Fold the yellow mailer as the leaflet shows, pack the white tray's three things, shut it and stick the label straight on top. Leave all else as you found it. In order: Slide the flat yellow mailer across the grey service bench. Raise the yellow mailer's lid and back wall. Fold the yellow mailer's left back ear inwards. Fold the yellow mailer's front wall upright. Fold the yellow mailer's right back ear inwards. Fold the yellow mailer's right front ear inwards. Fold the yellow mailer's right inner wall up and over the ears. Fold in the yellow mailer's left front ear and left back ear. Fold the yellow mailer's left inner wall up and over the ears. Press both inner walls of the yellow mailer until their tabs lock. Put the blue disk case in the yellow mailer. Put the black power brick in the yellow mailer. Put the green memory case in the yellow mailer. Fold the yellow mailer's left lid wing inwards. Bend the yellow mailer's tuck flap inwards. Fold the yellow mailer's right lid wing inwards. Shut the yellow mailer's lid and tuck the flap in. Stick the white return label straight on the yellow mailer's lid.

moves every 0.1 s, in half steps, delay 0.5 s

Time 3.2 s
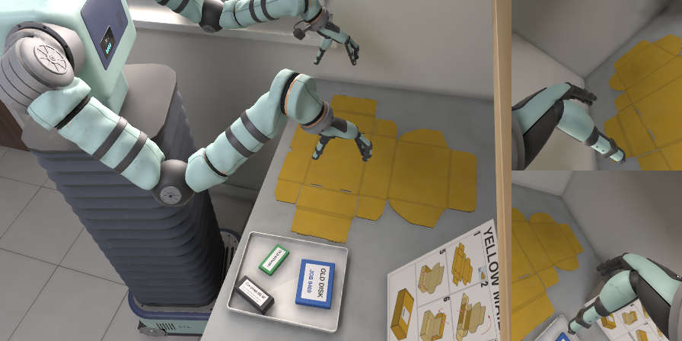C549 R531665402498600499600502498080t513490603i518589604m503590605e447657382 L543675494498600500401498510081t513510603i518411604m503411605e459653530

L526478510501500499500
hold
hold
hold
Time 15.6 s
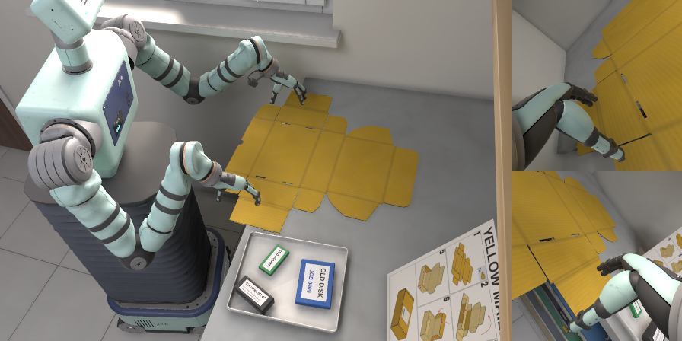C549 R469723417499600503600501490080t513489603i518589604m504589605e407730385 L505724511498600498400499510074t513504604i518418605m503417605e428725534

R595502474535520483500 L478506468472512495500t500497500i500504500m500504500e466512504
R592506474535520483500 L478508468472514495500t500497500i500505500e467510515
R585510475536518484500 L476508467472514495500t500499500m500501500e466510507
R577514476539516484500 L476508467473512497500t501486497i500509498m500503499e467512494
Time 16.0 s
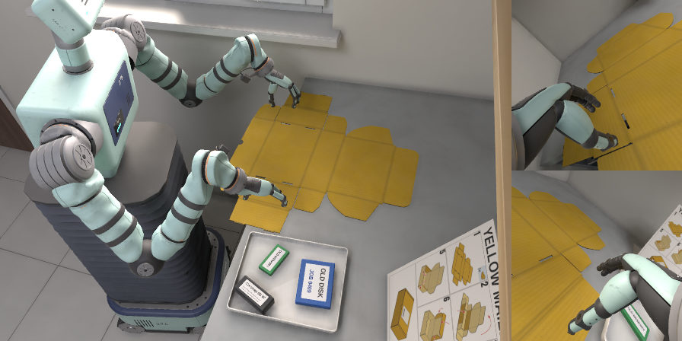C549 R491722412510596526597497475080t513489603i518589604m504589605e413726378 L501723503500598478402504518046t513490605i518432606m503432605e422728532

R568516476540512483500 L478508468474512495500t500501500i500501500m500502500e467510500
R561520478540508483500 L478508468472512495500i500498501e468506508
R559522481539506484500 L478506468472512495500i500496501e469506501
R557524482539506484500 L478508468472512495500e472506501
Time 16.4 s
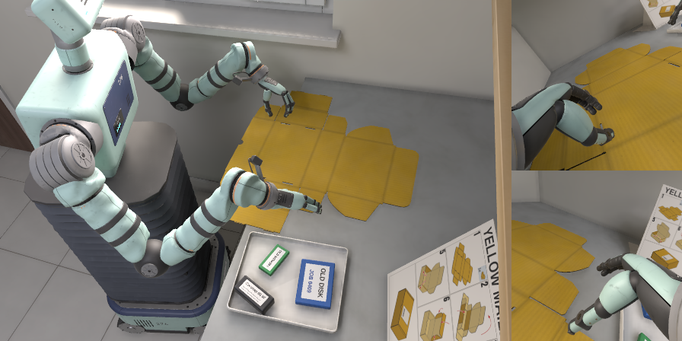C549 R512723407524584548592496460080t513489603i518589604m504589605e418723378 L496725495500591458404512526036t513484604i518436605m504435605e414731533

R552524482536506484500 L479508470473512497500e475504507
R545518484531506487500 L481506474476510497500e480504498
R525510491518506492500 L487502485486506498500
R507504495
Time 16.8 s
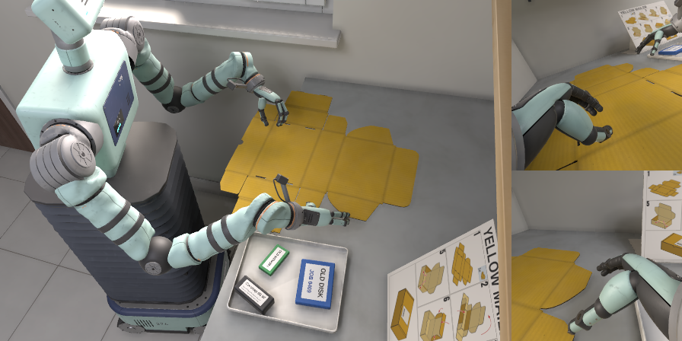C549 R527726403536563569588500453080t513489603i518589604m504589605e421722378 L491727487498580440407521531033t513483604i518438606m504437605e407733534

R499498499501502499500 L497498500
hold
hold
hold
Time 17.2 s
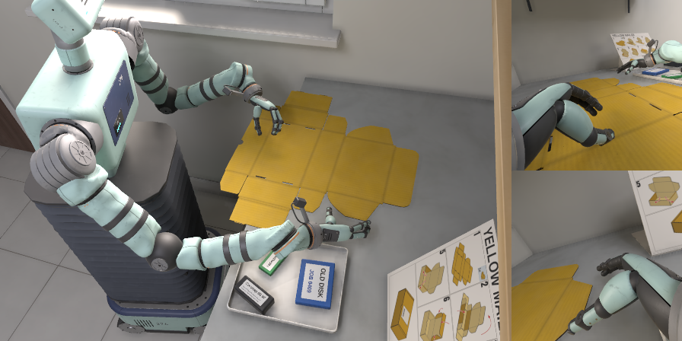C549 R539730401544540580587504451080t513489603i518589604m504589605e426719379 L487729481495568427411530534035t513484604i518437605m504437605e402734534

hold
hold
hold
hold
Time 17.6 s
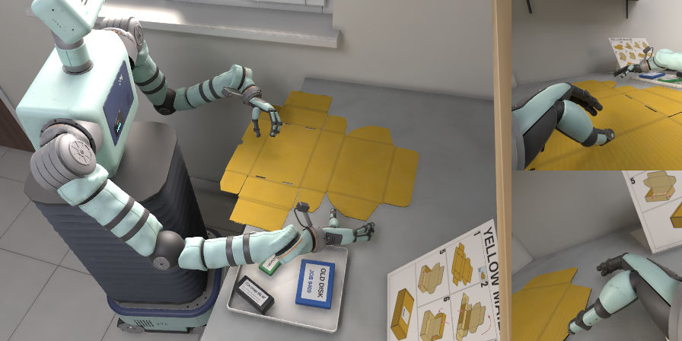C549 R539730400545539580586504450080t513489603i518589604m504589605e425719379 L487729481495567426411530534035t513484604i518437605m504437605e402734533

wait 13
L494516500491504489500e486500503
L493532502484506479500e469502507
L492534503482504475500e470502505
L492532503482504475500e476502502
L493530502483502474500e483502498
R500498503 L496524502485502472500e488502495
R505498521 L499514501491500483500t498502501e497502494
R514500543503498500500 L499504501497500494500
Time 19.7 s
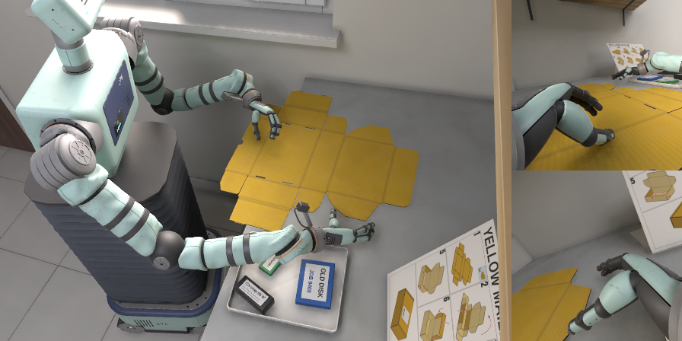C549 R539730400545539580586504450080t513489603i518589604m504589605e425719379 L486733481499562421415542533035t513484604i518437605m504437605e397734535

R522502561
R527502571503500500500e530484533
R524500566504500498500e529480522
R518500552503498500500e525484517 L499494499503500503500
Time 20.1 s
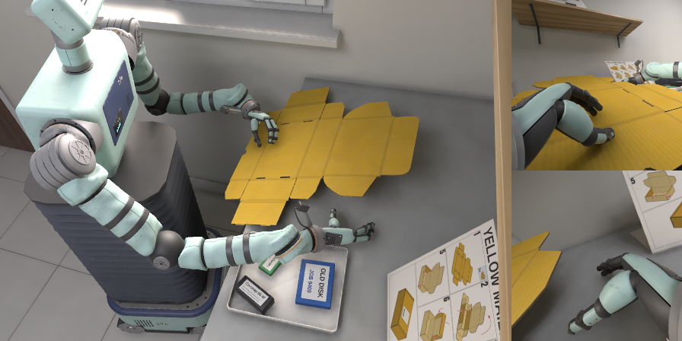C549 R539730401545539580586504450080t513489603i518589604m504589605e426719381 L486739481509551414426561529034t514484604i518437605m504437605e394734534

R508498527e515490514 L503480497508500518500
R502496507 L508464497511500535500t498501499
L513458495514500543500
L520460494513496545500t499500500
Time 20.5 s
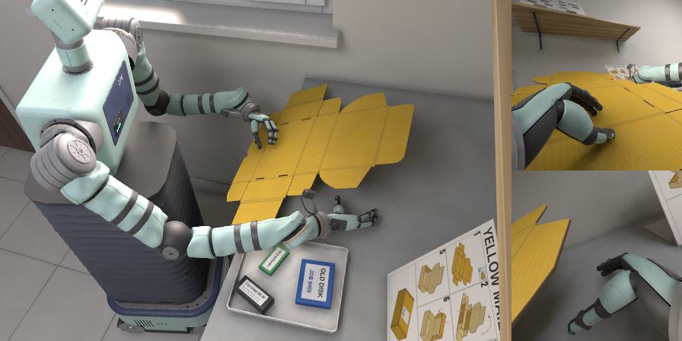C549 R545731415544537582587505451080t513489603i518589604m504589605e432716387 L486739481509550414426561528035t513484605i518437605m504437605e394734534

R497496500 L535472486502488545500t501499500
L546488480493482543500e556492489
L540504480491484536500
L528516485493486526500
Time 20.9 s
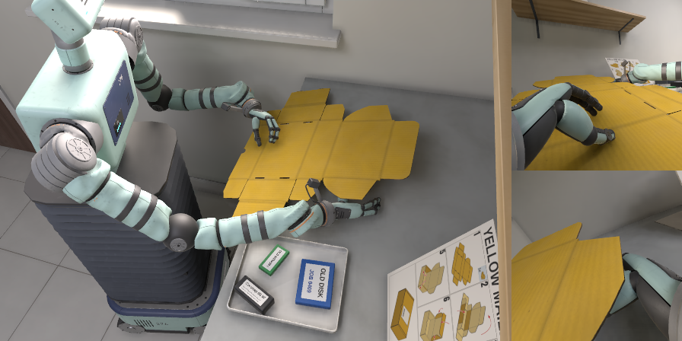C549 R547732420544536582587506451080t513489603i518589604m504589605e434715389 L487735481499557418417545532036t512485605i518437605m504437605e401731544

L512522492494490516500
L501524499496494507500
Rt501501500 L499520499m499496502
L497516497500498503500
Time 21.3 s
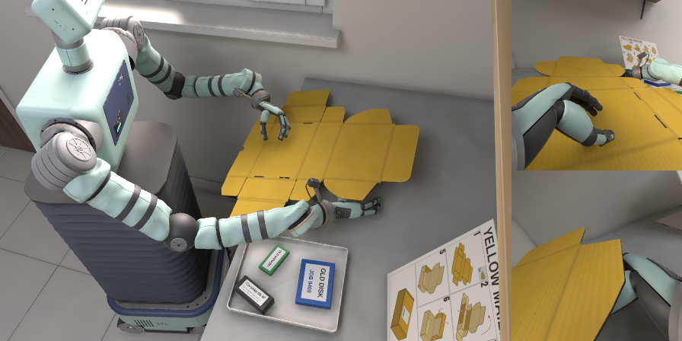C549 R547732420544536582587505451080t513489603i518589604m504589605e434715389 L495731477487555417404515525035t512485604i518437605m504437605e412728545

R501498499 Lm497496503
Lm497495503
L497510497m496495503
Rt501499499 Lm496494503
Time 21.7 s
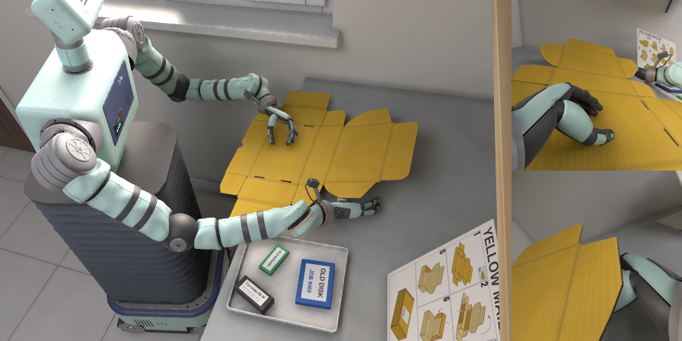C549 R546732420544536582587505451080t512489603i518589604m504589605e434715389 L498734476487550414402506518034t512485604i518437605m506439604e413729543

Lm496493503
hold
Rt502500500 Lm496493504
Rt501501500 Lm496492504
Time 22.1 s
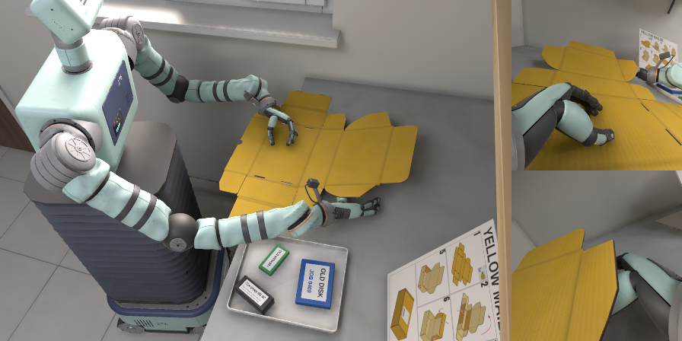C549 R547732420544536582587505451080t513491603i518589604m504589605e434715389 L498735476488549414402506517034t512484604i518437605m506439604e412729543

Rt502502500 Lm495491504
Rt502502500
Rt502502501 Lm494490503
hold
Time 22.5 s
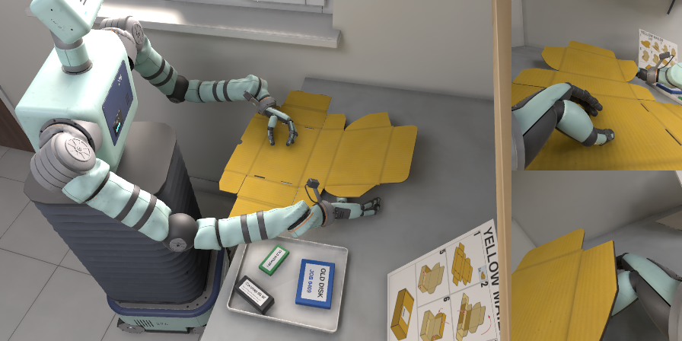C549 R547732420544536582587505451080t513491603i518589604m504589605e434715389 L498734476488549414402506517034t512484604i518437605m505439604e412729543

hold
Rt502500500 Lm494489503
hold
Lm494488503
hold
Lm495487503
hold
Lm495486503
Rt501500500
hold
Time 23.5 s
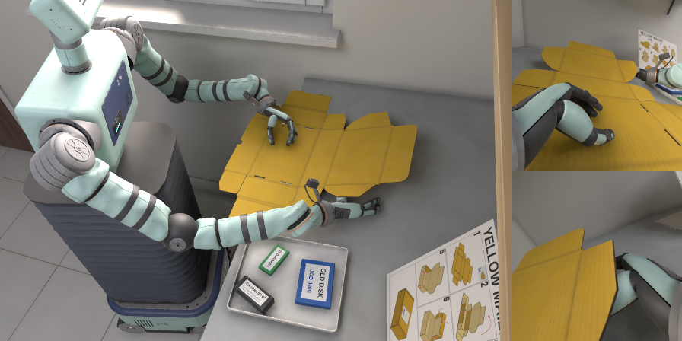C549 R546732420544536582587505452080t514494603i518589604m504589605e434715389 L498734476488549414402506517034t512484604i518437605m503439605e412729543

R499494501 Lm495485503
R492476503504502498500e491506492
R483456506506500497500e485510484
R474440511506498497500e481514488 Lm494484503
R468432514504498496500
R462432517504496496500
R457438520504494496500 Lm495483503
R450444522504494496500
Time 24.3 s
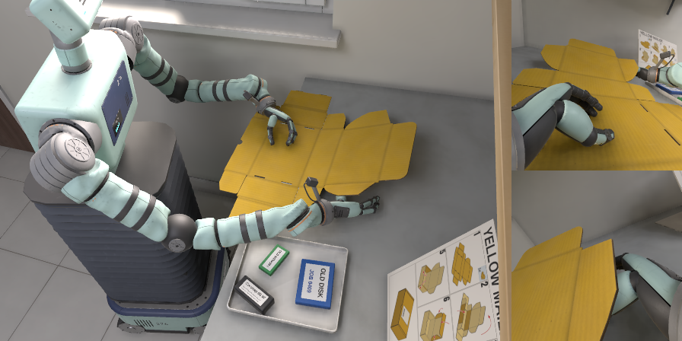C549 R545728420545534583587505451080t513495603i518589604m504589605e432716387 L498734476488549414402506517034t512484604i518437605m503439605e412729543

R444452522504494496500t503498499
R440460524505494494500t503498499e465516482
R436470528504492496500t503498499e464516477 Lm494482503
R432484530503492497500e457522493 L500514497
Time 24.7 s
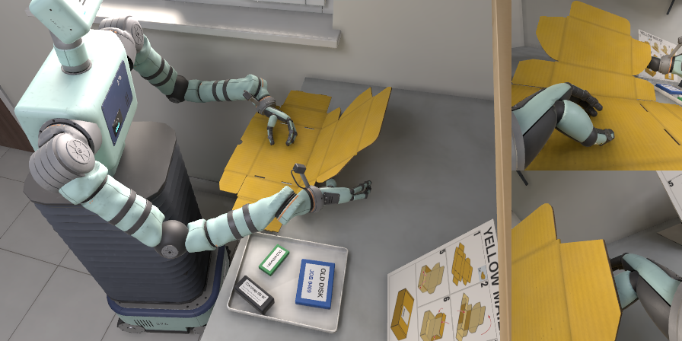C549 R537714424544530585588503453080t512496604i518589604m504589605e427720387 L497734476488549414402506517034t512484604i518437605m503438605e412729543

R430496528501494499500
R430506528501494499500e448524501 Lm494482503
R433518528e446518485
R437530526501496501500
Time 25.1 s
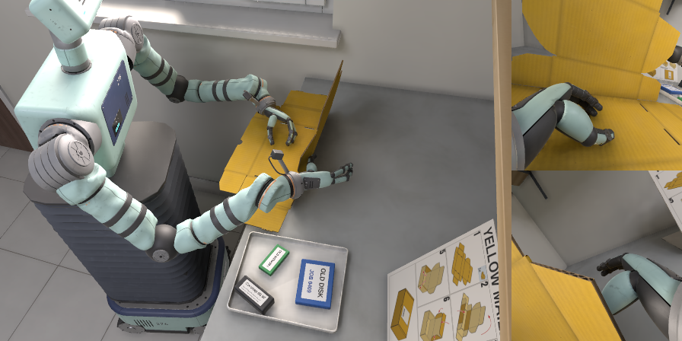C549 R524704429542526587590501457080t514496603i518589604m504589605e419725385 L497734476488549414402506517034t512484604i518437605m503438605e412729543

R442536525501494501500t500497500 Lm494482503
R450536522t499497500
R462532514500496500500t498498500
R482516508
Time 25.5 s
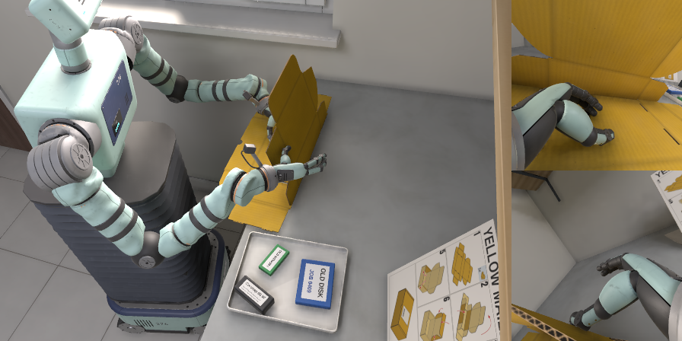C549 R508704435538524589592500460080t515496603i518589604m504589605e407730384 L497734476488549414402506517035t512484604i518437605m503437605e412729543

R503502500t497499499 Lm494482502
R525486491
R545472481499502501500
R565462473499504501500t498499500
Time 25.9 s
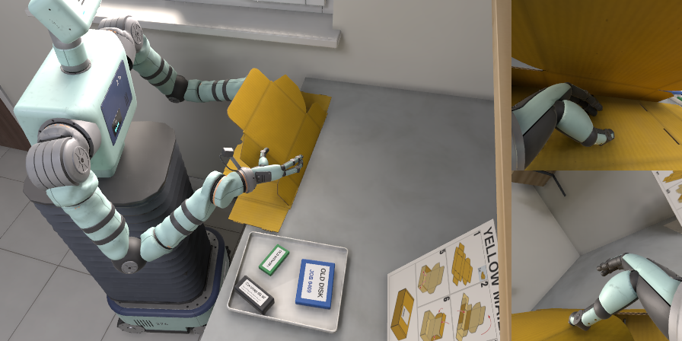C549 R496711441536524590593500463080t516495603i518589604m504589605e395733385 L497734476488549414402506517035t512484604i518437605m503437605e412729543

R585460467500506500500t498499500 Lm494483502
R593470464500506500500
R595484462500506500500
R596506461499508504500
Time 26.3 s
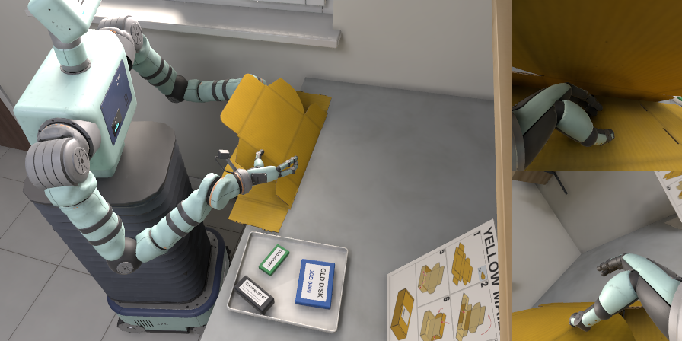C549 R497710440535524590593500464080t514495603i518589604m504589605e400732384 L497734476488549414402506517035t512484604i518437605m503436606e412729543

R591526464497510506500
R579542467495508506500
R567548472495508506500
R551548477495508506500t500497501
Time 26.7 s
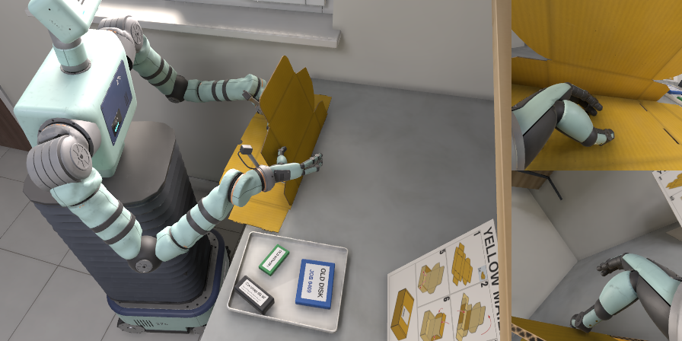C549 R515703433538524589592500461080t513495603i518589604m504589605e417725381 L497734476488549414402506517035t512484604i518437605m503437605e412729543

R538542483497506506500t500496501 Lm494483502
R521524492t501496500
hold
hold
